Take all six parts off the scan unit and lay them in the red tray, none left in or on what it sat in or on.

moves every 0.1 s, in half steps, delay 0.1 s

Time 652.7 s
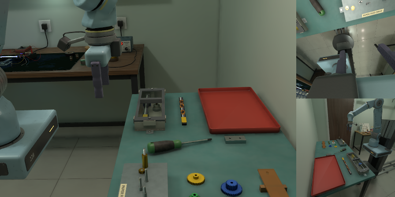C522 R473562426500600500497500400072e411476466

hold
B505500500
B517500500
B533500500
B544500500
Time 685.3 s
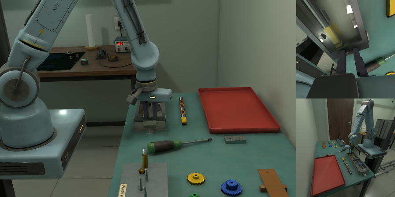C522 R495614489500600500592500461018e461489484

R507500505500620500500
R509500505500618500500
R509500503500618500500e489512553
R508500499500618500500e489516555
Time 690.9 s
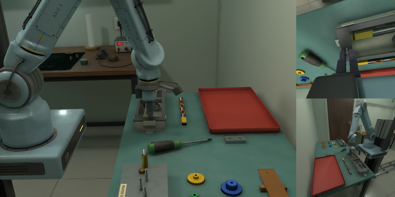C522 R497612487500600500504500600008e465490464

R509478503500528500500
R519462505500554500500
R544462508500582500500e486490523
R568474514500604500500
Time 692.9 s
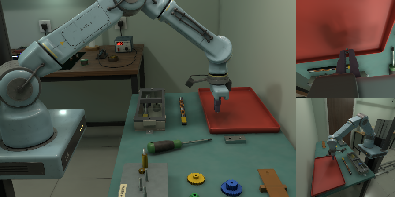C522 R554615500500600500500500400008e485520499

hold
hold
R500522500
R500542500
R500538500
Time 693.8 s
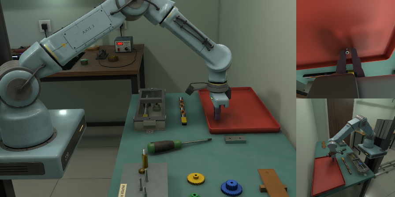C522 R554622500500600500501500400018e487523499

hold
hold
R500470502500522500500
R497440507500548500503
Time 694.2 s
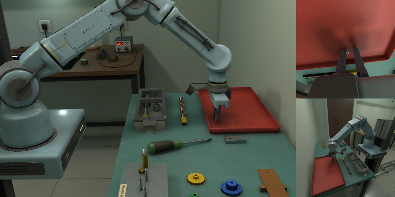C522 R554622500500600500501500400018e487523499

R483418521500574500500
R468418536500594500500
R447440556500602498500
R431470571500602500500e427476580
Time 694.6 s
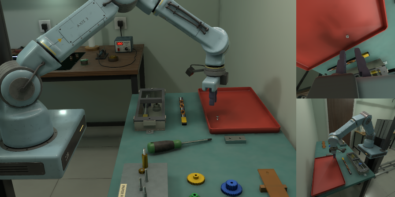C522 R550606504500600500451500413021e479516506

R421490581500604500500e423490591
R419496583500604500500e418498590
R417500584500606500500e414506586
R417502584500606500500e411512583
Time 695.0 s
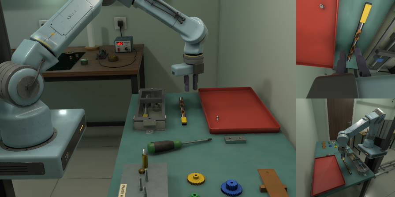C522 R534602521500600500404500472021e462512524

R421500581500602498500e410518579
R421500581502602498500e406526576
R421504581502602500500
R422510579500602500500
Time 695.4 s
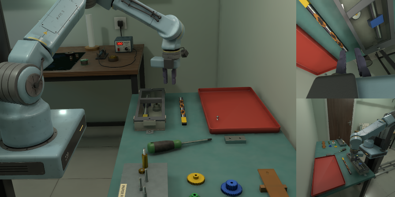C522 R516602539501600500412501547021e442516542

R433526569500604500500
R447544554502604500500
R469550532502582500500
R486546515500552500500
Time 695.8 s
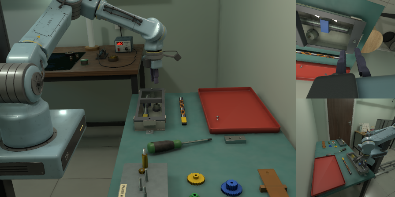C522 R502608553500600500470500595021e425529555

R498532502500526500500
R500518500
hold
R500504498
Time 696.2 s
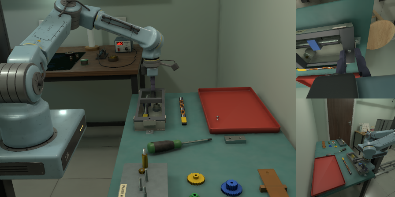C522 R500615555500600500495500600021e423537559

hold
hold
R497500505
R495498509500500500490
R495498507500500500479
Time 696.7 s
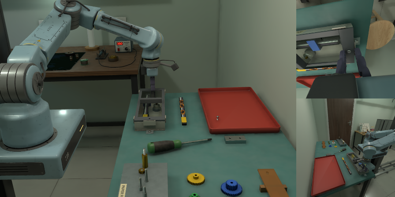C522 R499615556500600500495500600021e423537559

hold
R500500500
hold
hold
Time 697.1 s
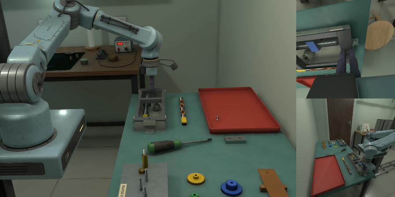C522 R499614557500600501495499600008e422537559

R502500498498492500500
R502500500498450500500
R504500499500404500500e519462480
R504500501500384502500
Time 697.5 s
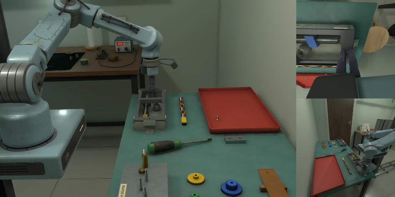C522 R499614557500600500470500595007e423535558

R504500501498382500500
R502502502498380500500
R502502502498380500500
R502502502498380500500
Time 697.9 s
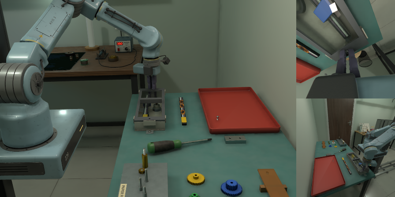C522 R500614558500600500407500537007e428524552

R502502502498380502500
R502502502498380502500e535466465
R502502502498382500500
R502502500500380500500
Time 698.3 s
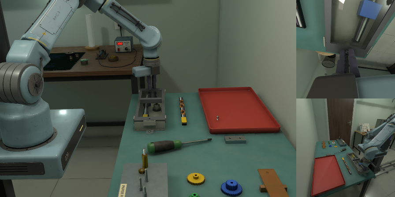C522 R499614558500600500413500451007e435515544

R502502500500380500500
R500502500500380500500
R500502500500382498500
R500504500500380498500e529484467
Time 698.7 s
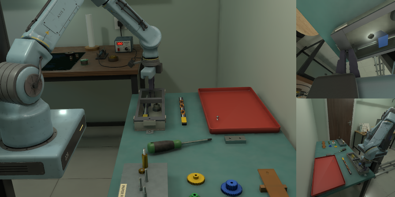C522 R499614559499600500484500401007e443509535

R500504500500380500500
R502504500500380500500
R502504500500380500500
R502504500502382500500
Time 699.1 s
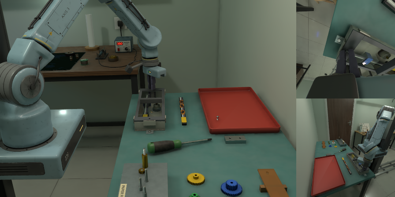C522 R498614558499600500567500426007e450505528

R502504500502382500500
R502504498502380500500e531496468
R502504498502380500500
R502504500500382500500
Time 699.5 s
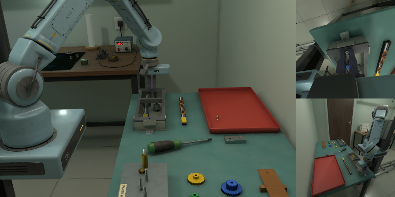C522 R498614557500600500600500505007e457504520

R502504500500380502500
R502504500500380502500
R502504500500380502500
R502504500500380502500
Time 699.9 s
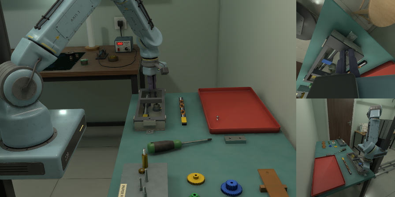C522 R499614557500600499558500581007e464504512

R502504500500380502500e531512470
R502504500500380502500
R502504502500390502500
R500504500500430502500
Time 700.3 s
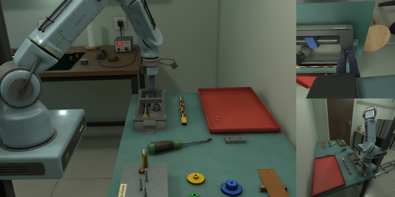C522 R500614557501600500474500596007e470506506

R500504500500474502500
hold
hold
R498504498498502502510
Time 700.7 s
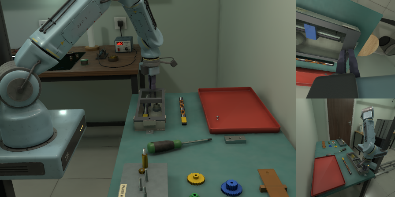C522 R500614557501600501454500589007e473507503

hold
R498506500500502500500
hold
R500504498500510500500
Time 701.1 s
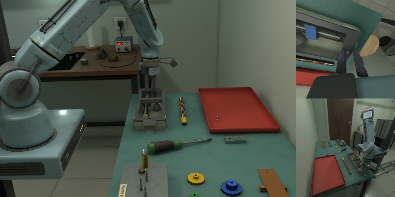C522 R500614557501600500454500589017e473507503

R499502496500550502500
R497502492500596502500
R495502495498618500500
R494500499498622498500e460484538
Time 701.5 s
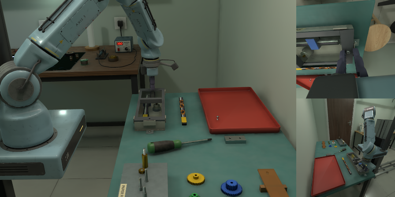C522 R499614556500600501500499600017e471506505

R492500503500620500500
R492498503500620500500
R495500505500618500500
R495500507500618498500
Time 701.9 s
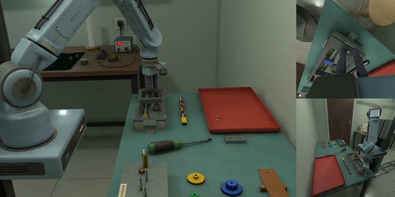C522 R498614556500600500578500562017e464504512

R497500509500618498500e461500543
R499500508500618500500e461504543
R502502510500620500500e465508541
R503500508500618500500
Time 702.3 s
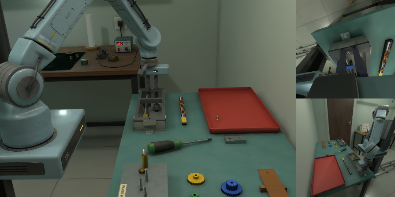C522 R497614558500600501598500478017e456503520

R503500508500618500500
R505500505500618500500
R507500505498620500500
R509500503498618500500
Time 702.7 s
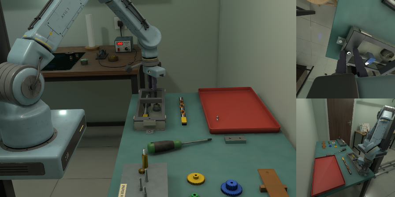C522 R498614559500600501544500410017e449506528

R508502501500618500500e467520540
R508502499500618500500
R508500497500618498500
R509500494500618498500
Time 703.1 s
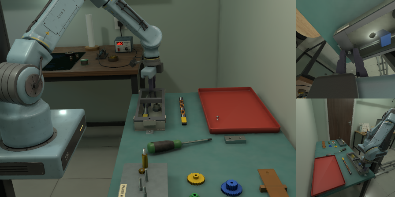C522 R500614560500600500458500409017e442510537

R505500493502618500500
R505502493502620500500
R503500491500618500500e468538538
R501500492500620500500e467542540
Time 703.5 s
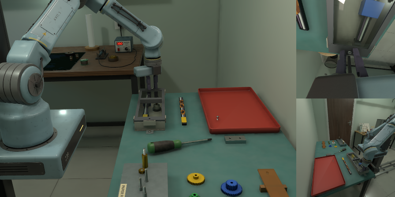C522 R501614558500600500403500476017e436516544

R499500492500620500500e468542536
R496500491500618500500
R495502493500616498500
R493500495500620498500
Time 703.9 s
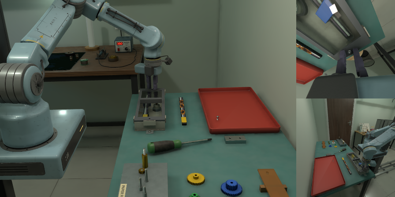C522 R501614556500600500420500560017e429525552

R492502499502618500500
R492502501502610500483
R496502503500570500500
R498500502
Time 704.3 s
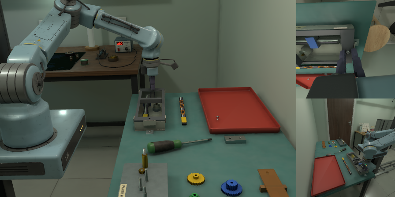C522 R499615556500600500491500600009e423535558

hold
hold
R500500498500500498500
R500500500500492498500
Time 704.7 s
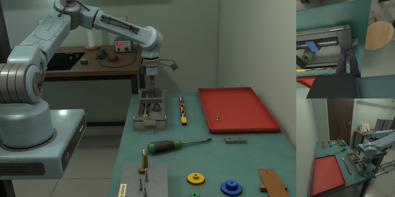C522 R499615557500600500494500600008e422537559

R502500500500450500500
R504500501498406502500e519462480
R504500501498386500500
R504500501498380500500
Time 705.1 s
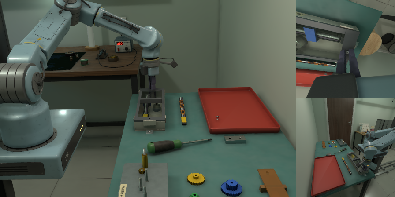C522 R500614557500600500450500587008e424532557

R504500501500380502500
R504500501498380502500
R502500502498382500500
R502500502498382500500e529464468
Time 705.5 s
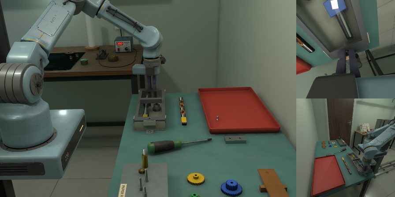C522 R500614558500600500401500515008e431521550

R502500502498380500500
R502500502500380500500
R502500502500380500500
R502500502498382500500
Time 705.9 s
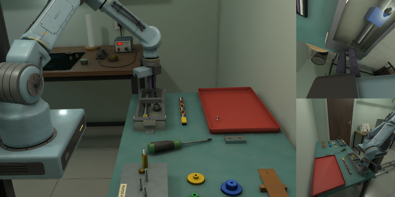C522 R499614558500600501426500432008e437513542

R502500502498380500500e531480466
R502500500500380500500
R502500500502382498500
R502500500502380498500
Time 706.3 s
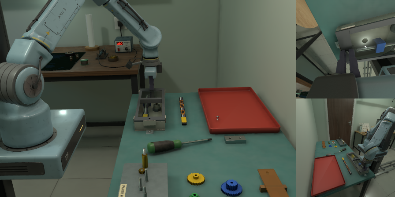C522 R499614559499600500506500400008e444508534

R502500500500380500500
R502500500500382500500
R502500500502382500500e529490467
R502500500502380500500
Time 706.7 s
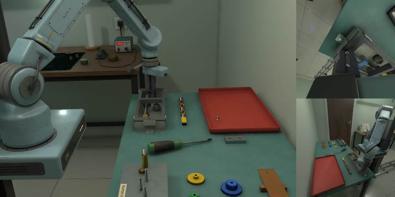C522 R498614558499600499582500442008e452505525

R504500499502380500500
R504500499502378500500
R504500499502382500500
R504500499502382500500
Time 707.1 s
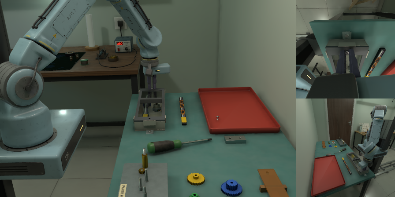C522 R498614557500600499596500528008e459504518

R504500499502382502500
R506500499502380502500e531506468
R506500501500380502500
R506500501500382500500
